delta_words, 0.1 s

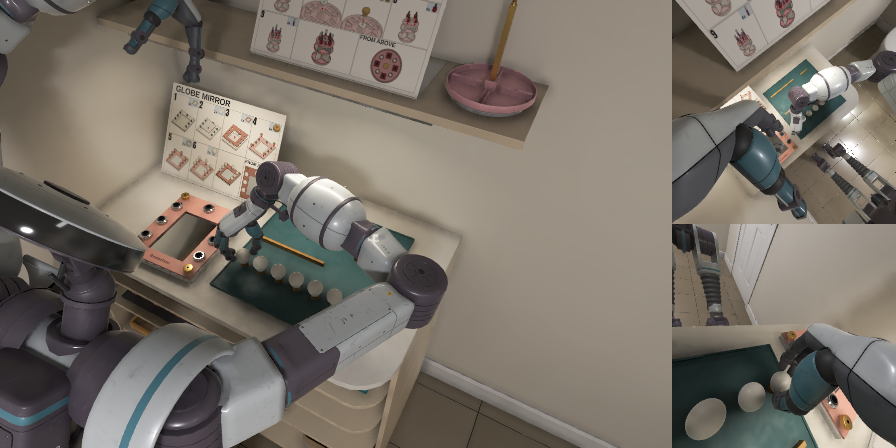R -229 958 854, 1 100 0, -97 1 -24, 37, tips 21 29 154, 33 86 155, 9 86 155. L -325 429 881, -28 74 -61, -54 -65 -53, 119, tips 21 14 152, 30 -130 154, 6 -130 154. Base. Camera 1017, 2 70 71, 100 -3 0

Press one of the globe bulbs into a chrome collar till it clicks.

R right 0 close 19t500504500i500493500m500495500 L right 0 B500500500
